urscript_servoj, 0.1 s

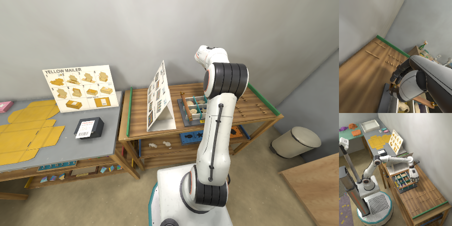R joints 15 31 78 -66 84 73, 659 -310 115, 0 -5 -100, -15 -99 5, 18, tips 18 45 177, 34 83 178, 8 87 179, -14 57 94, -30 56 85. Torso joints 389. Base. Camera 19 143 652, 63 -10 -77, -16 -99 0
servoj([0.2668, 0.5372, 1.3562, -1.1587, 1.4722, 1.2756])
rq_move(221)
set_thumb([0.018, 0.045, 0.177])
set_index([0.034, 0.083, 0.178])
set_middle([0.008, 0.087, 0.179])
set_ring([-0.014, 0.057, 0.094])
set_little([-0.030, 0.056, 0.085])
set_torso([0.389])
set_base([0.000, 0.000, 0.0000])

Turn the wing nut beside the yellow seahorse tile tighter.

servoj([0.2596, 0.6115, 1.2405, -1.2078, 1.6626, 1.2931])
rq_move(249)
set_thumb([0.038, 0.071, 0.169])
set_middle([0.007, 0.063, 0.167])
set_base([0.000, 0.000, 0.0001])
